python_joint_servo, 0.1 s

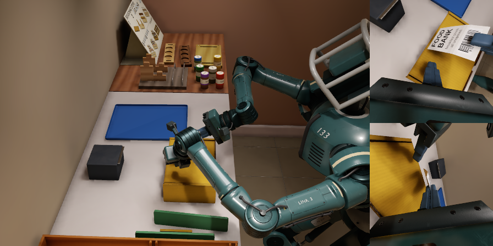R joints 103 26 -94 117 -138 88 4, 526 -45 175, 86 1 -51, 51 -1 86, 0. L joints 81 25 -61 79 -93 81 -20, 572 34 127, 18 -52 -84, -94 -33 0, 0. Torso joints 276. Base. Camera 492 1126 1005, 4 -84 -55, -100 -5 -1
right.servo_j([1.795, 0.452, -1.632, 2.045, -2.413, 1.544, 0.064])
right.gripper.move(0.000)
left.servo_j([1.405, 0.429, -1.073, 1.379, -1.616, 1.407, -0.344])
left.gripper.move(0.000)
torso.move(0.276)
base.move(0.000, 0.000, 0.000)

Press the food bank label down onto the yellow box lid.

right.servo_j([1.800, 0.442, -1.622, 2.109, -2.397, 1.606, 0.108])
left.servo_j([1.404, 0.427, -1.074, 1.379, -1.619, 1.403, -0.343])
